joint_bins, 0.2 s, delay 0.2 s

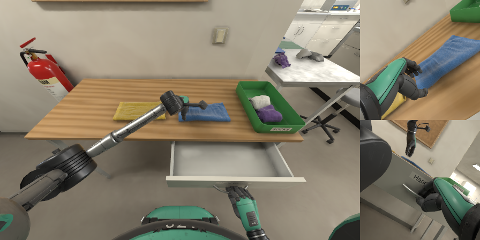R joints -32 55 -45 106 -112 -63 146, 236 -216 711, 72 17 -67, 67 6 74, 0, tips 17 47 121, 21 57 125, 4 51 123, -12 50 121, -27 59 109. L joints 49 20 -58 99 15 -72 54, 550 -28 884, 13 -13 -98, -98 15 -15, 47, tips 15 -16 124, 21 -78 126, 4 -78 126, -13 -78 121, -28 -81 109. Torso joints 266. Base. Head 0 43. Camera 129 -1 1316, 66 0 -75, 0 -100 0

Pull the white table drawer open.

126 128 127 128 127 126 128 1 128 128 128 128 128 128 128 128 128 128 128 128 128 128 128 128 128 128 128 128 128 128 125 128 128 128 128 128 128 128 128 128 128 128 128 128 128 128 128 128 128 128 128 128
